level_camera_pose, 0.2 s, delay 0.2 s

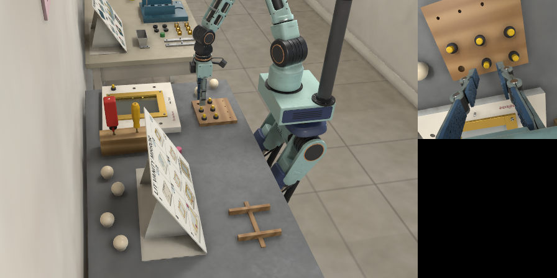R 4 1025 1671, -1 100 1, 21 1 -98, 36. Base. Camera 1109, 2 59 80, 100 -3 0
R501756668499600501521501402036 B500500500

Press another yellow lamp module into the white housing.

R501757668499600501521501402036
